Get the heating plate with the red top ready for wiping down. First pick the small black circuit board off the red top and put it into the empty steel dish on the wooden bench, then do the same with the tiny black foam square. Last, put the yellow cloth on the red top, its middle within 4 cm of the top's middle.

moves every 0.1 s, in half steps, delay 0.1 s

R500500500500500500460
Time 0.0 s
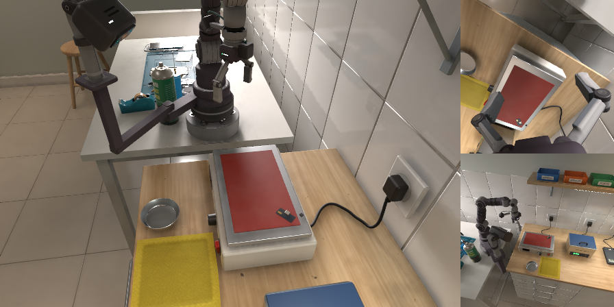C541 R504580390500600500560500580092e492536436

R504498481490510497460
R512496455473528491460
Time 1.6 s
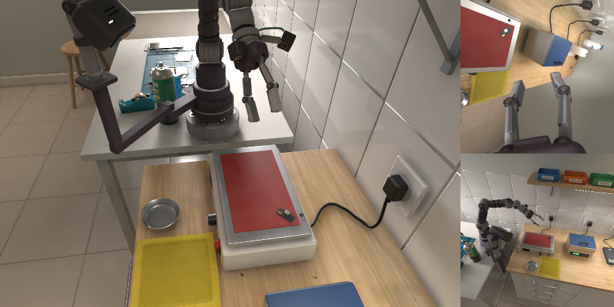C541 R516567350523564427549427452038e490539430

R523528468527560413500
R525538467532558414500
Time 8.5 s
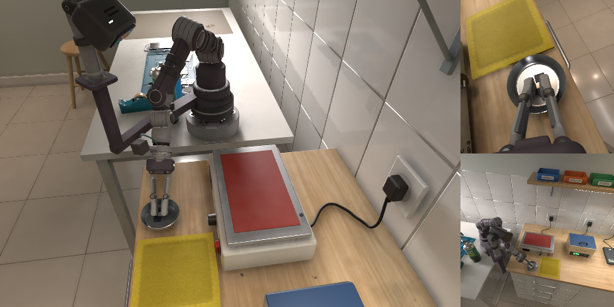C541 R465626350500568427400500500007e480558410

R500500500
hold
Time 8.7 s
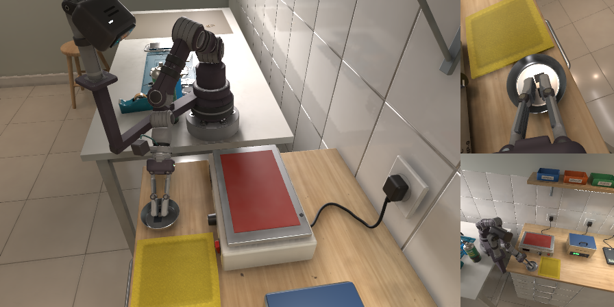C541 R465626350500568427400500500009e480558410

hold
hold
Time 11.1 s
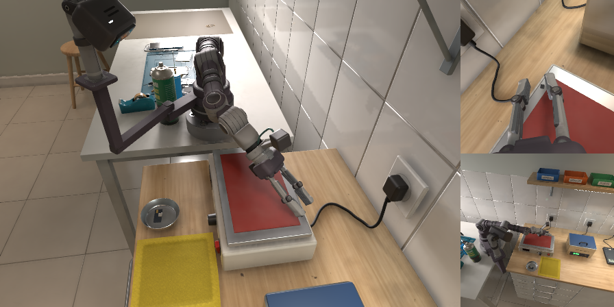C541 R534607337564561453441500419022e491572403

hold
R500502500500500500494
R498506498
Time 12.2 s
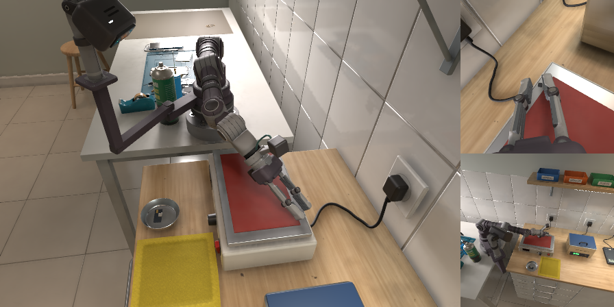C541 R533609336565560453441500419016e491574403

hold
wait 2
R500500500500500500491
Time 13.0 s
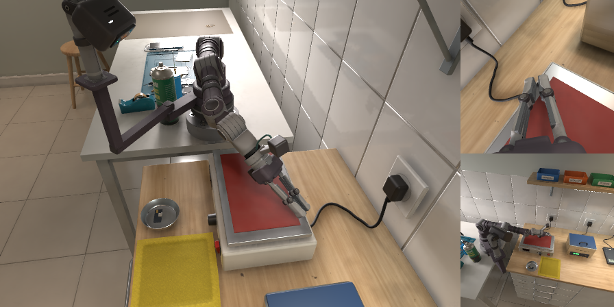C541 R533609336565560453441500419005e491574403

R500500500500500500497
hold
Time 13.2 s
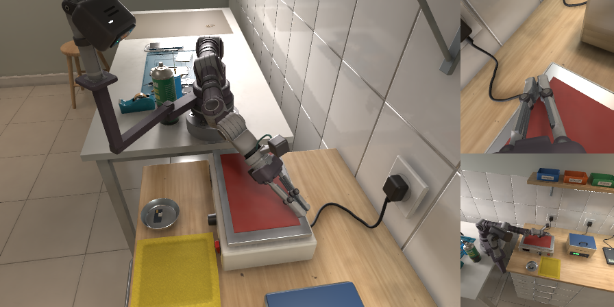C541 R533609336565560453442500419002e491574403

hold
R500502500500500500507
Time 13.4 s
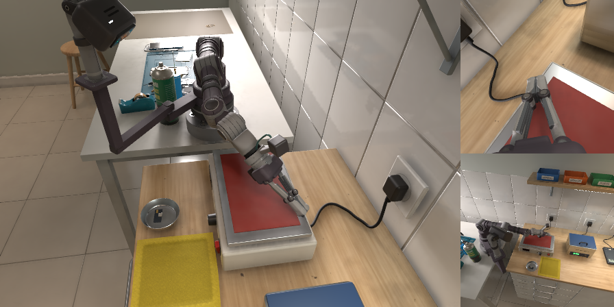C541 R533609336565560453441500419000e491574403

hold
hold
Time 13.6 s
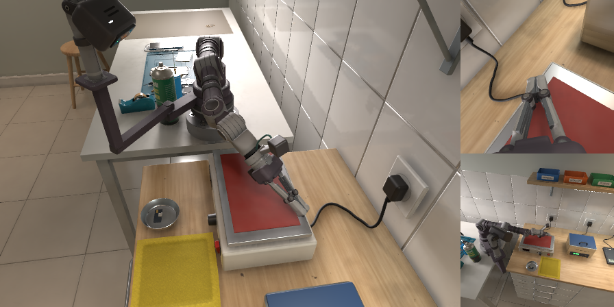C541 R533609336565560453442500419003e491574403

hold
R500500500
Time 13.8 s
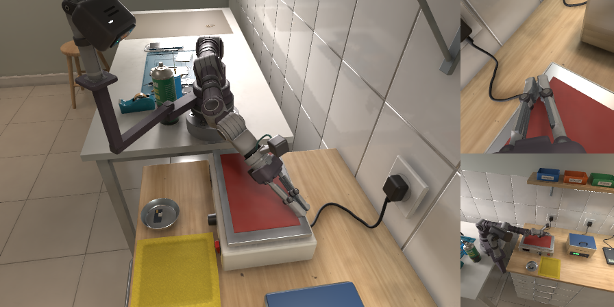C541 R533609336565560453442500419004e491574403

R500496500
R500492500500500500518
R500490500
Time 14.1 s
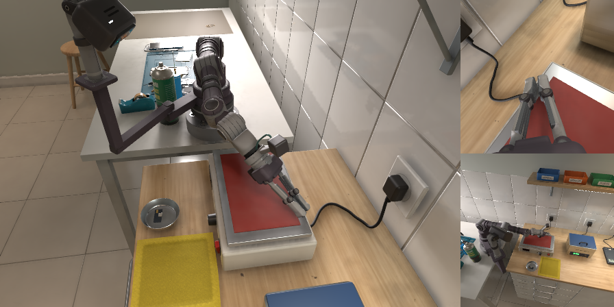C541 R533609336565560453441500419004e491574403

R500490500500498502500
hold
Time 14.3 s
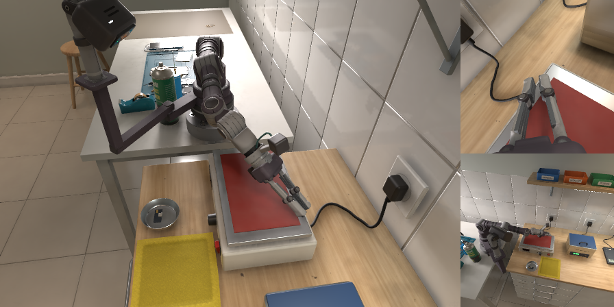C541 R533608336565560454442500419015e491574403

hold
hold
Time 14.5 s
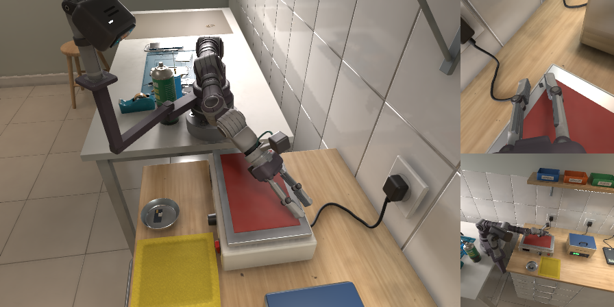C541 R533607336565560454442500418022e491574403

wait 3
R502502498500500500493
R504506498
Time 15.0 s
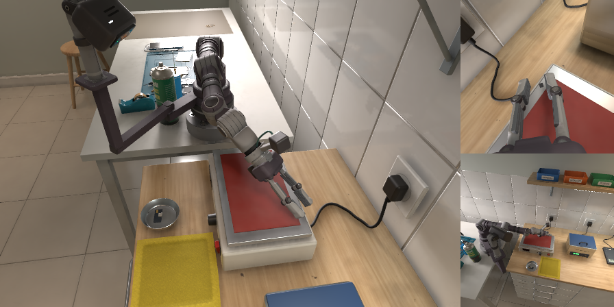C541 R533607336565560454442500418022e491574403

R504508498
R502510498
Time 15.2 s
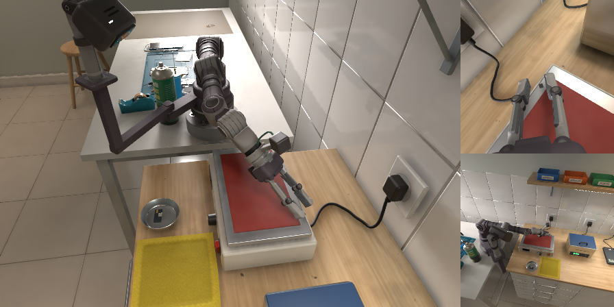C541 R534608336565560454442500418018e491575403

R500510500
R500510500e496500500
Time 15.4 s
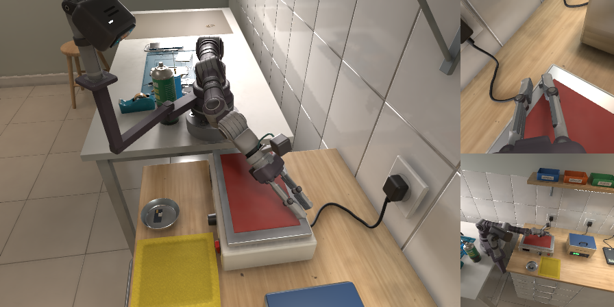C541 R534609336565560454442500418015e492576403

R500508500
R500500500
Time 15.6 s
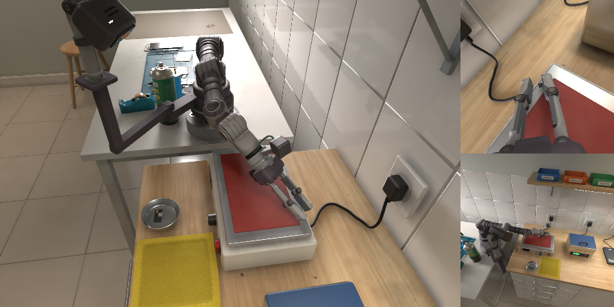C541 R534609336565560454442500418015e491576403

R500500500500500500500
hold
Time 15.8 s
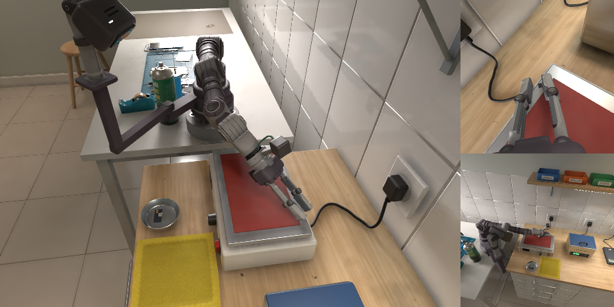C541 R534609336565560454442500418015e491576403

hold
hold
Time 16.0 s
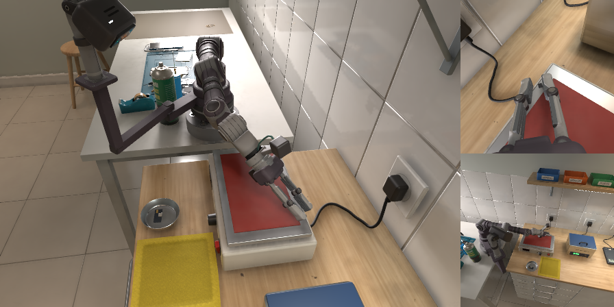C541 R534609336565560454442500418015e491576403

hold
R500502500
R500504500500500500492
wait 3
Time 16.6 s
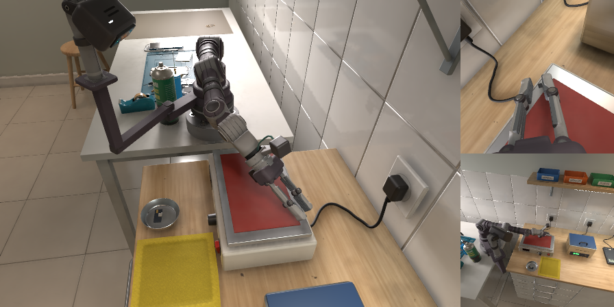C541 R534609336565560453442499418012e491576403

hold
hold
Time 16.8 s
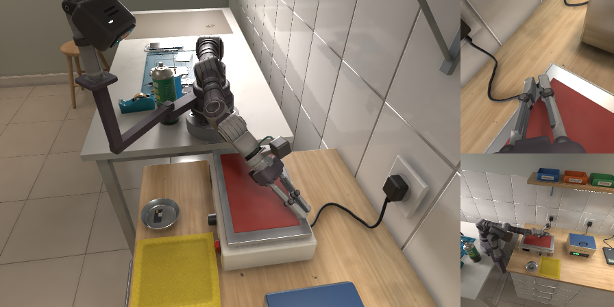C541 R534610336565560454442500418006e491576403

hold
R500500500500500500497
hold
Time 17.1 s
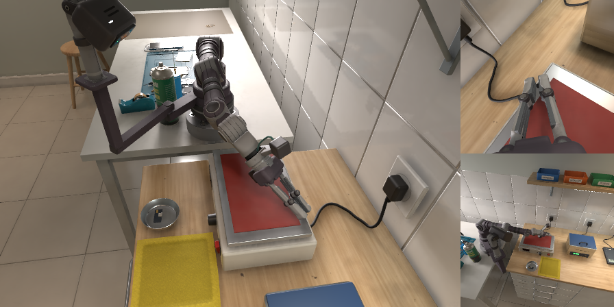C541 R534610336565560454442500418006e491576403

hold
hold
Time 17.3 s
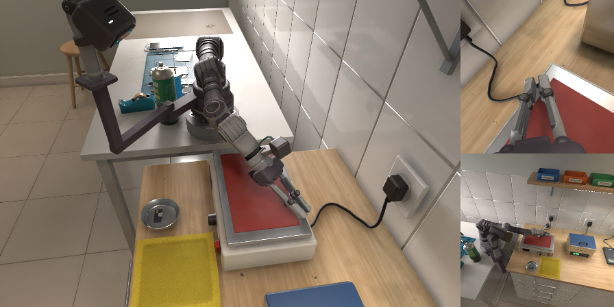C541 R534610336565560454442500418005e491576403

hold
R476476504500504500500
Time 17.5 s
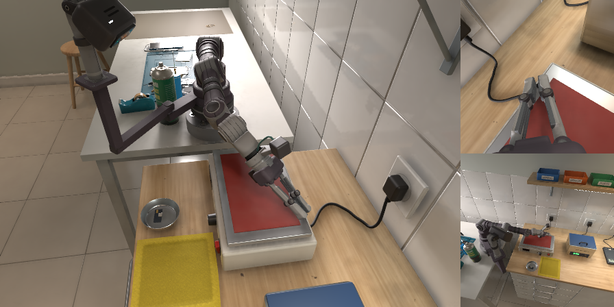C541 R534610336565560454442500418005e491576403

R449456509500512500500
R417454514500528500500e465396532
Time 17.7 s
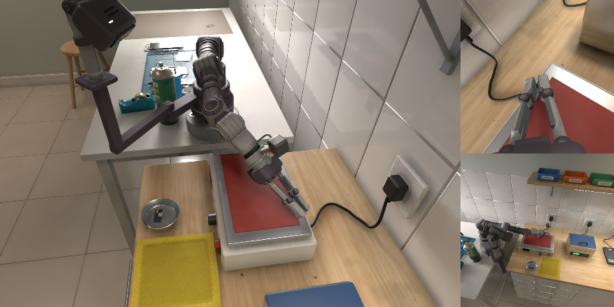C541 R530606336564560452440499420005e488570404

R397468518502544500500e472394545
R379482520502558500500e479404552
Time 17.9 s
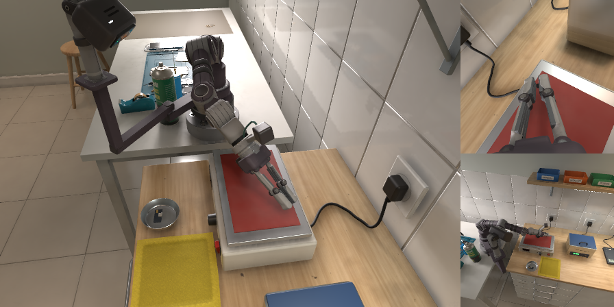C541 R522603338558560445432499427006e486561407

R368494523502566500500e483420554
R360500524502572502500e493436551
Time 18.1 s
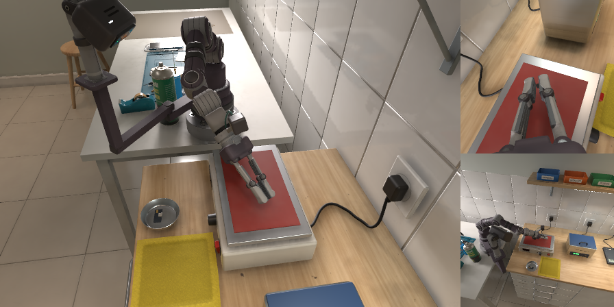C541 R511602339547560435419500442006e484553412

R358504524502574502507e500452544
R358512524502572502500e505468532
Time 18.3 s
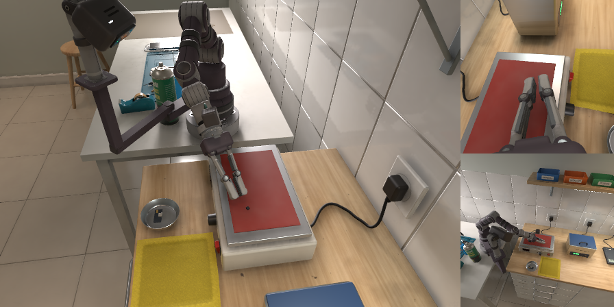C541 R498602342531561427408500461000e484548416

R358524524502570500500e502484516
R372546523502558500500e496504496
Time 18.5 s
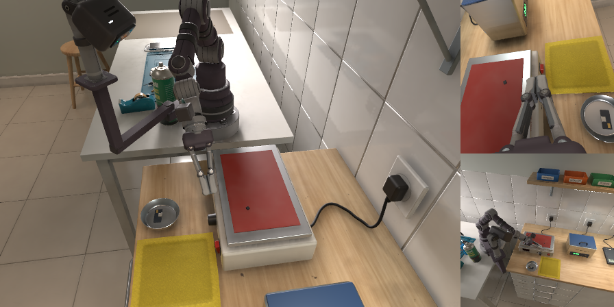C541 R486603344515561422402501481003e484547418

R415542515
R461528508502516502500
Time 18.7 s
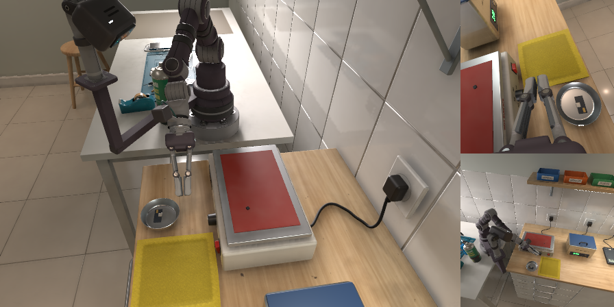C541 R476607345505561421400501495003e483547417

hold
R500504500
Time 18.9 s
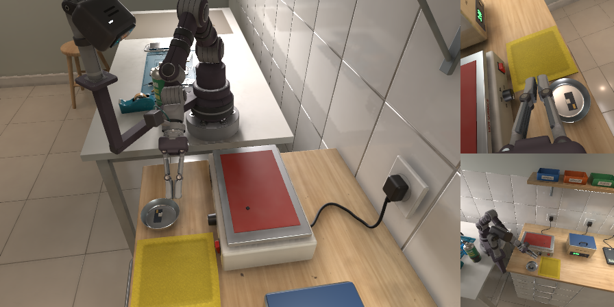C541 R475609346503561421400500497003e483548417

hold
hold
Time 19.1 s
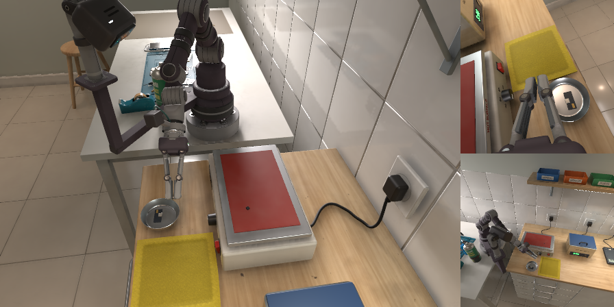C541 R475609346502562421400500497003e483548417

R524476496504486500519
R551456491510472501500
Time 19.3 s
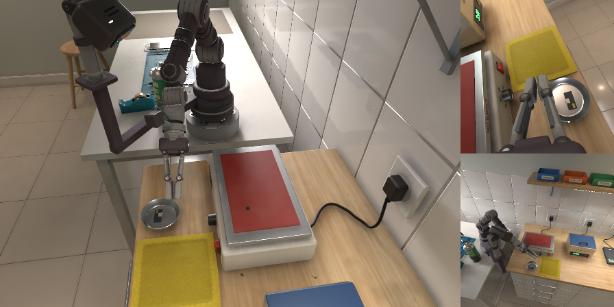C541 R476608345504562422400500495003e483548417

R591450483516458502500
R618464478519450504500
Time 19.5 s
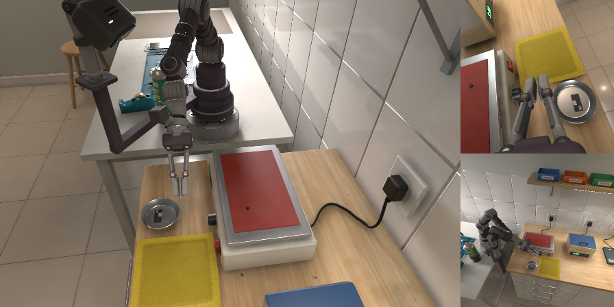C541 R483603344512566425401500484009e484546418

R632484475519448506500
R630504477517452506500
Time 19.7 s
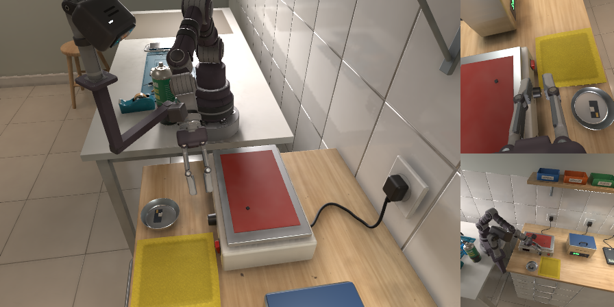C541 R494601342523570432405500468022e486548417

R605522481513462505500e515540464
R575534486506474503500e507538469
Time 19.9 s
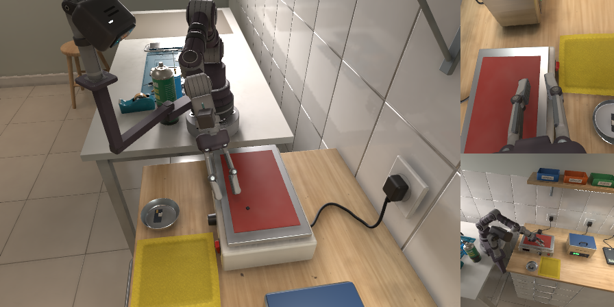C541 R505603340529574439410500456022e488552413

R539528492502486500500
hold
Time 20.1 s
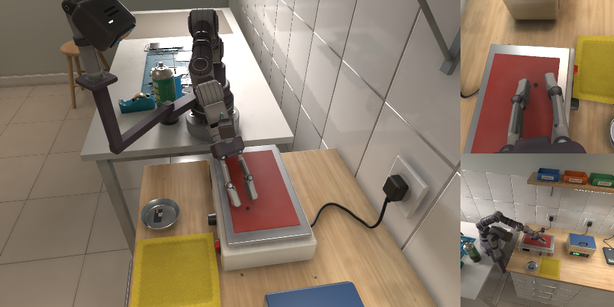C541 R509606339532574442413500451022e488554411

hold
R500502500500500500500
